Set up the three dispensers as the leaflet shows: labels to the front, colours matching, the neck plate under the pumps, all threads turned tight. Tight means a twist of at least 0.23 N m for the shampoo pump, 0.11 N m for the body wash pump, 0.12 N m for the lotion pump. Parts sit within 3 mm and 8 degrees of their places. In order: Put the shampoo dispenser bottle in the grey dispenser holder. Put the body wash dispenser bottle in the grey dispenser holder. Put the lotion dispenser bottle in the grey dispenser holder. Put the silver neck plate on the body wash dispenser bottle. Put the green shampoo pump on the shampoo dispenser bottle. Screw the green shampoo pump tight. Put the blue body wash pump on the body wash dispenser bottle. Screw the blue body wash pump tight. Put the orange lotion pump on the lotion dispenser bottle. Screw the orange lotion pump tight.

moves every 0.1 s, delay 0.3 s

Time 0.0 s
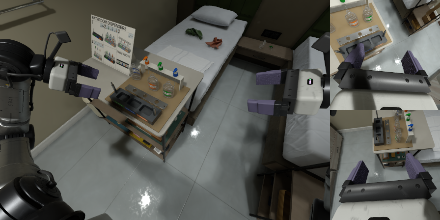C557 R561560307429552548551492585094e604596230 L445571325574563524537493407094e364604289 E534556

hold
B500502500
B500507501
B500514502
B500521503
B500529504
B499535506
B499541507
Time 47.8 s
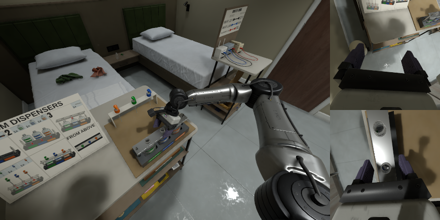C548 R495621329459585466436500577064e596575342 L402574186485563576597493525094e427607102 E451547

R467492542501527487500
R466499544501530486500e454491510 Le500499500
R466501544501530486500e451489508
R466500545501530486500
R466500545501529486500
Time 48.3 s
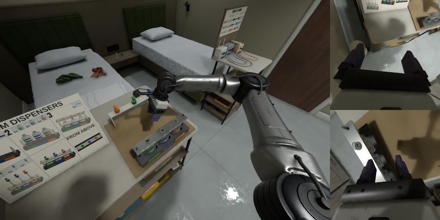C548 R483610345465592480468508594050e583571346 L402574186485563576597493525094e427607102 E451547

R467501544501529486500
R467501544502529486500
R469500540502527487500
R472500536501525489500
R479500528501520491500
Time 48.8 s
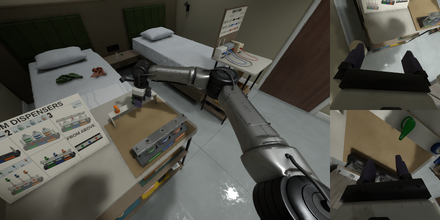C548 R465611369483599495523509597050e555567348 L402574186485563576597493525094e427607101 E451547

R486501519501513493500
R492501511502507496500
hold
hold
R500503500
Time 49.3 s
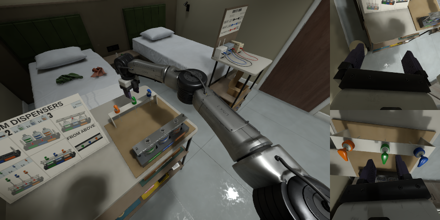C548 R454610383500600499556501583050e525565341 L402574186485563576597493525094e428607101 E451547

R500513500500500500500
R500524500
R500529499500501500500
R500526499
R500524500
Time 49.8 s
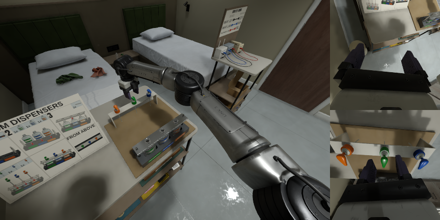C548 R454614384500600500557500582050e522566340 L402574186485563576597493525094e428607101 E451547

R500520501
R500513500
hold
hold
R500499500500500500460
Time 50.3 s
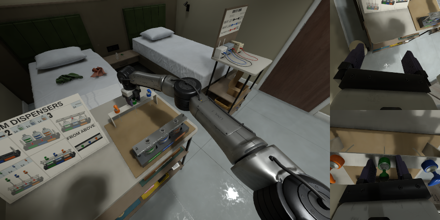C548 R454626384500600500558500581050e522573340 L402574186485563576597493525094e428607101 E451547

R500500500500500500460
R500500500500500500460
hold
R500500500500500500460
R500500500500500500464
hold
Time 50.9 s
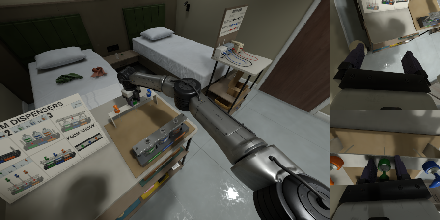C548 R454627384500600500558500581041e522574340 L402574186485563576597493525094e427607101 E451547

hold
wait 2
R500487500
R500473500
R500457501
R500448500
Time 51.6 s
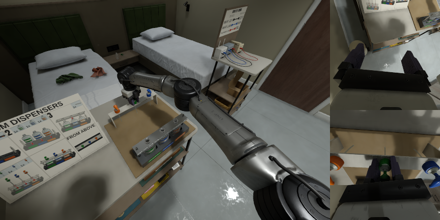C548 R454627384500600500558500581028e522574340 L402574186485563576597493525094e428607101 E451547

R501443497
R503447493500496500500
R507463484500479500500
R511482474499461500500e529487509
R514495467499451499500
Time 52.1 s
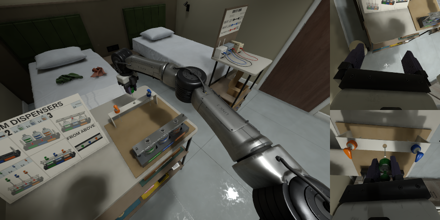C548 R454602383500600500558500582028e523563340 L402574186485563576597493525094e428607101 E451547

R516499463499448499500
R516501461499448500500
R516501461499448500500
R516501461499448500500
R516501461499447500500
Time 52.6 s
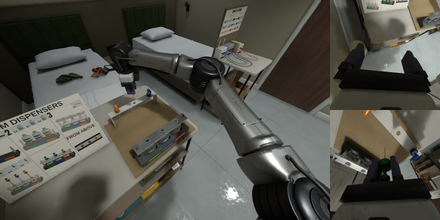C548 R460594368500600501485499599028e536556344 L402574186485563576597493525094e427607101 E451547

R516502462499447500500
R516502462499448500500e515499502
R515501461499448500500e515500502
R515500461500448500500e510501501
R516501461500447499500
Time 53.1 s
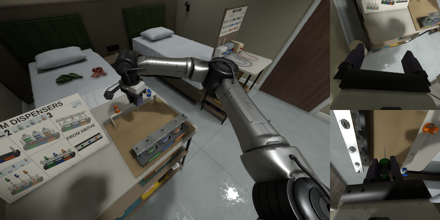C548 R469594347499600500411499545028e549558347 L402574186485563576597493525094e427607101 E451547

R516502461499447499500
R515501462499449500500
R514501465499453500500
R511501473499463499500e501499500
R507501482500475499500
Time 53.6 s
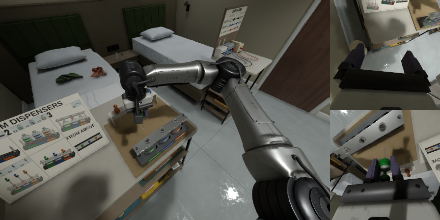C548 R477593327500600500412500453028e555558347 L402573186485563576597493525094e427607101 E451547

R503500491500488500500
hold
hold
hold
hold
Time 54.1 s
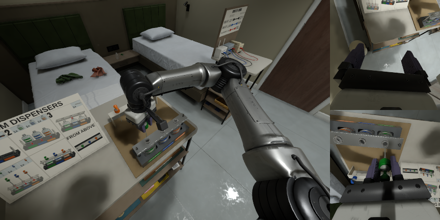C548 R481594317500600500444500417028e556558348 L402574186485563576597493525094e427607101 E451547

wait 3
R499509500500499500500
R499519500
R499525500
R500527500
R500528500
R500528500
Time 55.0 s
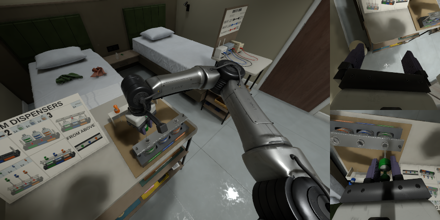C548 R481599317500600500444500417028e556560348 L402574186485563576597493525094e427607101 E451547

R500524500
R500518500
R500510500
hold
hold
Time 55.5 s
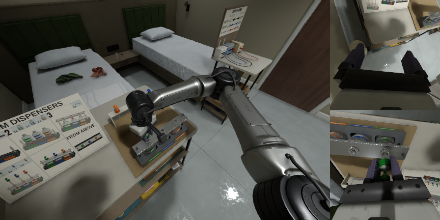C548 R481613317500600500444500417028e556567348 L402574186485563576597493525094e427607101 E451547

hold
R500501500
R501503500
R501505500
R500506500
R500506500
R500506500
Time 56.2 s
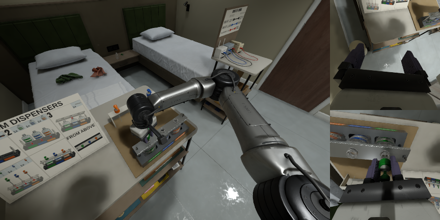C548 R481615317500600500444500417028e557569348 L402574186485563576597493525094e427607101 E451547

R500506500
R500506500e500500501
R500505500e500499500
R500505500
R500506500
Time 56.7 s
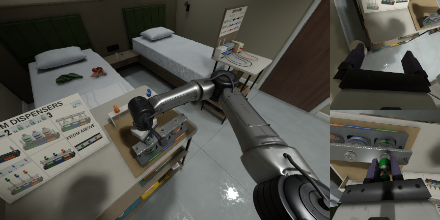C548 R481618317500600500444500417028e557571348 L402574186485563576597493525094e427607101 E451547

R500506500
R500506500
R500504500
hold
hold
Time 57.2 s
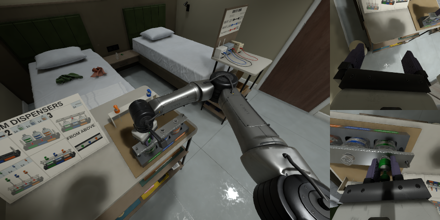C548 R481622317500600500444500417028e556572348 L402574186485563576597493525094e428608101 E451547

R500501500500514500500
R500501500500529500500
R500501500500544500500
R500501500500554500500e500501500
R500501500500558500500
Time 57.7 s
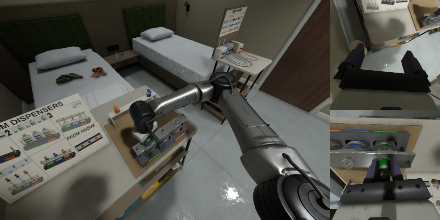C548 R481623317500600500434500425028e556572348 L402574186485563576597493525094e427608101 E451547

R500501500500560500500
R500501500500560500500e500500500
R500501500500560500500
R500501500500560500500
R500501500500560500500e499499500
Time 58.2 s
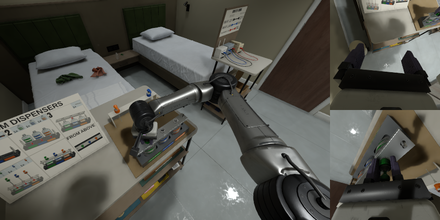C548 R481622317500600500401500516028e556573348 L402574186485563576597493525094e427607101 E451547

R500501500500560500500
R501501500500559500500
R501501500500560500500
R500501500500560500500
R500501500500560500500
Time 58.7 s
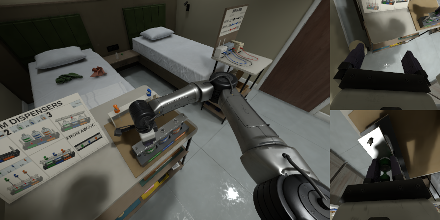C548 R481622317500600500469500595028e556572348 L402573186485563576597493525094e427607101 E451547

R500501500500560499500e499500500
R500501500500560499500
R500501500500560500500
R501501499500560500500e500499500
R500501499500559500500
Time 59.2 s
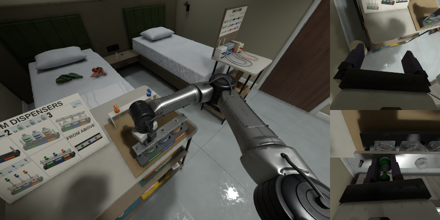C548 R481623317500600500571500570028e557574348 L402574186485563576597493525094e427608101 E451547

R500501499500559500500
R500501499500558500500
R500501499500549500500
R500501500499538500500
R500501500499526500500
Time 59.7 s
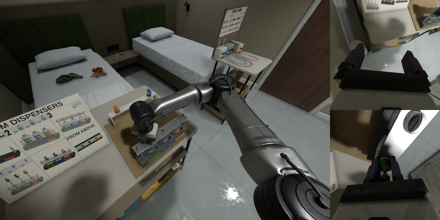C548 R481623317500600500595500470028e556574348 L402574186485563576597493525094e427607101 E451547

R500501499500516500540
R500500499500508500540
R500499500500500500540e499495500
R500495500499486500540
R500491500499472500540
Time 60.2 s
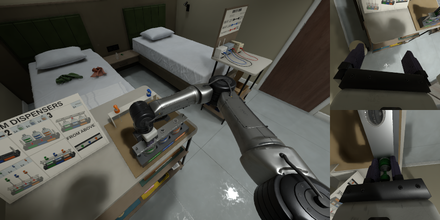C548 R481623317500600500566500425028e557576348 L402574186485563576597493525094e427607101 E451547

R500491500500458500538
R500493500500447500500
R500496500500442500500
R499499500500441500500e499498500
R500500500500441500500
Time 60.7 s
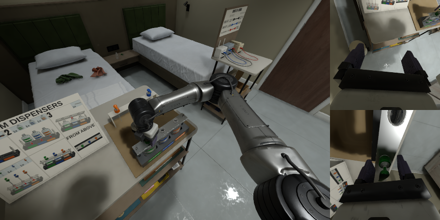C548 R481619317500600500593500463061e557573348 L402573186485563576597493525094e427607101 E451547

R500500500500441500500
R500501500500441500500e500499500
R500500500500441501500
R500500500500441501500
R500500500500441500500e499497500
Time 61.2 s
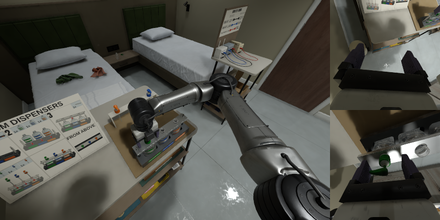C548 R481619317501600500576500565076e556573348 L402574186485563576597493525094e427607101 E451547

R500500500500441500500
R500499500500441500500
R500500500500441500500
R500500500500441500500
R500500500500442500500e500498500
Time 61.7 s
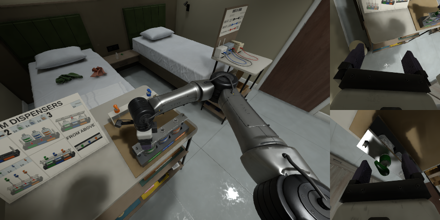C548 R481619317500600500478500598076e557572348 L402573186485563576597493525094e427607101 E451547

R500500500500442500500
R500500500500441500500
R500501500500441500500
R500500500500441500500e499496500
R500500500500441500500
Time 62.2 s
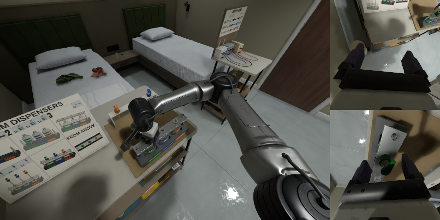C548 R481619317500600500404500527076e557572348 L402574186485563576597493525094e427607101 E451547

R500500500500441500500
R500500500500441500500
R500500500500442500500
R500500500500443500500e499497500
R500503500500451500500
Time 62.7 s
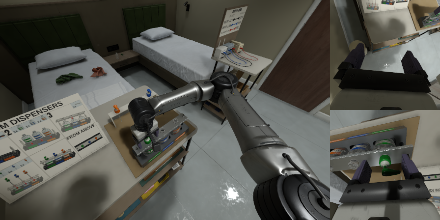C548 R481619317500600500432500427076e557572348 L402574186485563576597493525094e427607101 E451547

R500506500500461500474
R500508500500472500500
R500508500500480500460
R500505500500490500460
R500502500500497500460
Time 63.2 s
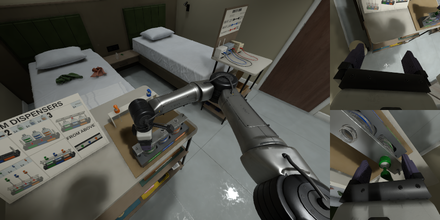C548 R481621317500600500513500401075e557572348 L402574186485563576597493525094e427607101 E451547

R500500500500500500460
R500500500500500500460
R500500500500500500465
hold
hold
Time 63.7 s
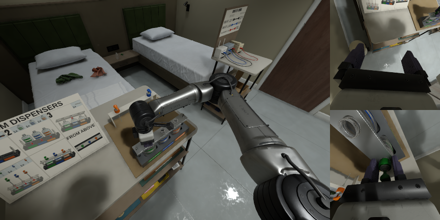C548 R481623317500600500526500403031e556573348 L402574186485563576597493525094e427607101 E451547

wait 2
R500500500500514500500
R500501500500529500500
R500501500500541500500
R500501500500549500500e500498500
R500501500500553500500
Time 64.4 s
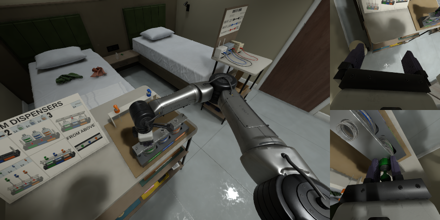C548 R481623317500600500512500401028e556573348 L402574186485563576597493525094e427607101 E451547

R500501500500554500500
R500501500500554500500
R500501500500554500500
R500501500500555500500
R500501500500555500500e500500500
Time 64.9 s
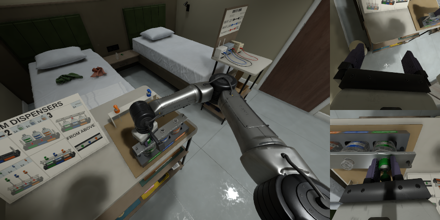C548 R481623317500600500429499430028e557574348 L402574186485563576597493525094e427607101 E451547

R500501500500554500500
R500501500500554500500
R500501500500554500500
R500501500500554500500e499499500
R500501500500554500500
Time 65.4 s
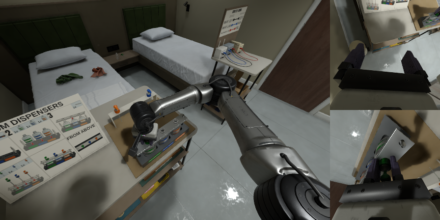C548 R481623317499600500402499522028e557575348 L402574186485563576597493525094e428608101 E451547

R500501500500554500500
R500501500500554500500
R500501500500554500500
R500501500500555500500e500501500
R500501500500555500500
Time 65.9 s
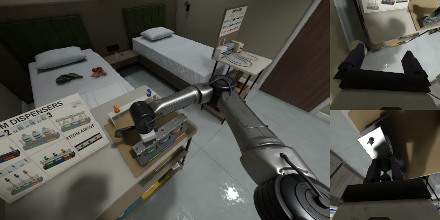C548 R481623317499600501465499594028e557575348 L402574186485563576597493525094e427607101 E451547

R500501500500554500500
R500501500500553500500e500502500
R500501500500548500500
R500501500500542500500
R500501500500534500500
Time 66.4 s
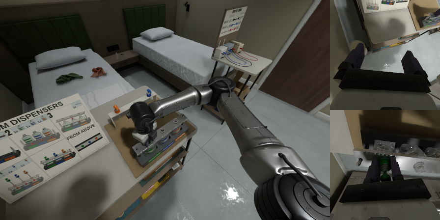C548 R481624317500600501560499580028e556577348 L402574186485563576597493525094e428608101 E451547

R500501500500528500500
R500501500500522500500e502498501
R500501500500517500500
R500501500500511500500
hold
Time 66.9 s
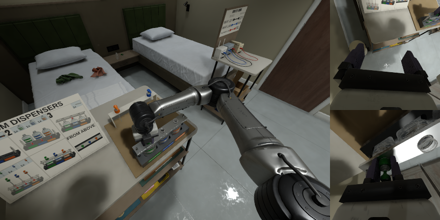C548 R481624317501600500596499528028e556578348 L402574186485563576597493525094e427607101 E451547

hold
R501501500500490500500
R501501500500478500500
R500501499500479500500
R500501500500487500522
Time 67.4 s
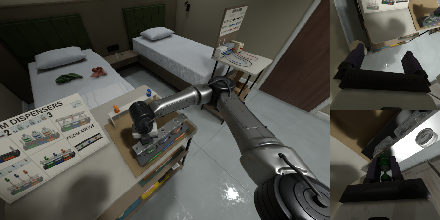C548 R481623317500600500598499519028e556577348 L402573186485563576597493525094e427607101 E451547

R500501500
R500501500500497500500
hold
hold
hold
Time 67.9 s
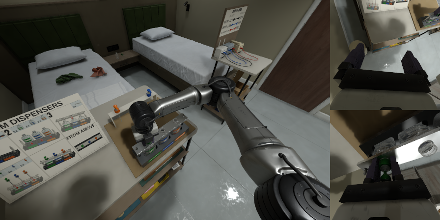C548 R481623317500600500591500542028e556577348 L402573186485563576597493525094e427607101 E451547

hold
hold
R500498500
R500488500
R500475501
R500463507501500501500
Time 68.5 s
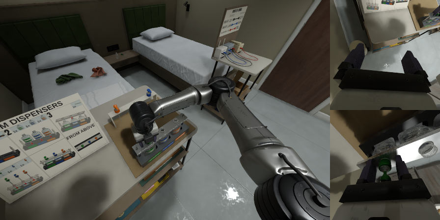C548 R481623317500600500590500543050e556577348 L402573186485563576597493525094e427607101 E451547

R499459516503498502500
R497469532507495504500e509481500
R495483547512492507500
R495493554514491509500
R495497555514490509500
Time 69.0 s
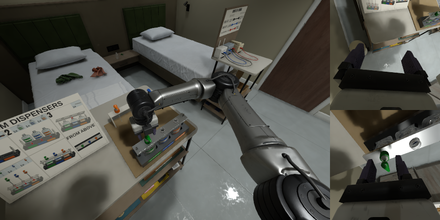C548 R481609320499600502590500544050e557571348 L402573186485563576597493525094e427607101 E451547

R494499555515490509500
R494500556514490508500
R495502555508490504500
R496503553501491498500
R497505552495491494500
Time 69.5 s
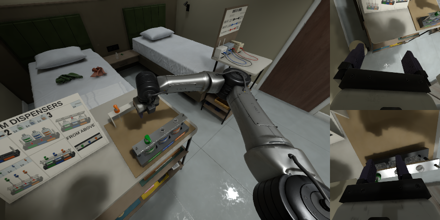C548 R478604347482595524581501559050e566569348 L402573186485563576597493525094e427607101 E451547

R496506551491491491500
R497507551490492490500
R497507549491492490500
R498508545492493491500
R498507539493493492500
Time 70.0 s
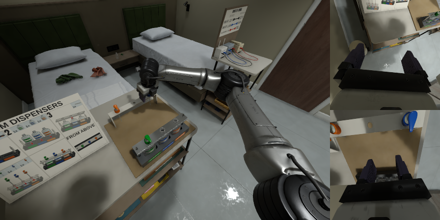C548 R476606375482596520570498572050e563570348 L402574186485563576597493525094e427607101 E451547

R498506532494494493500
R498505525495496494500
R499504516497497496500
R500502507
hold
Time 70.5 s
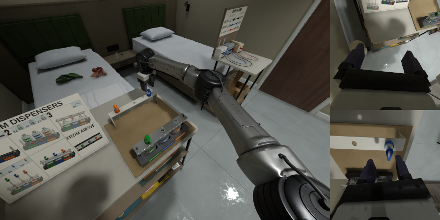C548 R475609398496600503560500580050e541569346 L402574186485563576597493525094e427607101 E451547

hold
hold
R499513499
R499525498
R500529498
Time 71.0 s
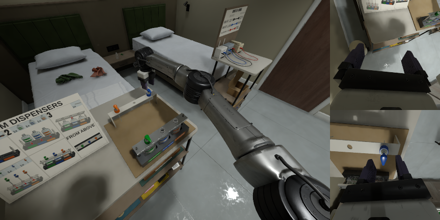C548 R475610402500600500557500582050e532568344 L402574186485563576597493525094e427607101 E451547

R500526499500501500500
R500524500
R500521500
R500513500
hold
